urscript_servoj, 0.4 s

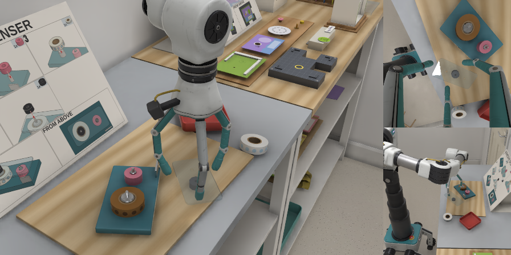R joints 85 22 -103 100 -98 76 -56, 423 23 67, 0 0 -100, 71 -71 0, 86, tips 0 -47 199, 44 25 200, -43 26 200. Torso joints 423. Camera 73 537 592, 47 -68 -56, -81 -58 2
servoj([1.4828, 0.3883, -1.7988, 1.7416, -1.7115, 1.3258, -0.9772])
rq_move(130)
set_thumb([0.000, -0.047, 0.199])
set_index([0.044, 0.025, 0.200])
set_middle([-0.043, 0.026, 0.200])
set_torso([0.423])

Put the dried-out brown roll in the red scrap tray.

servoj([1.4789, 0.1709, -1.7411, 1.4006, -1.6478, 1.3689, -0.9301])
rq_move(123)
set_thumb([0.000, -0.052, 0.199])
set_index([0.045, 0.026, 0.200])
set_middle([-0.044, 0.026, 0.200])
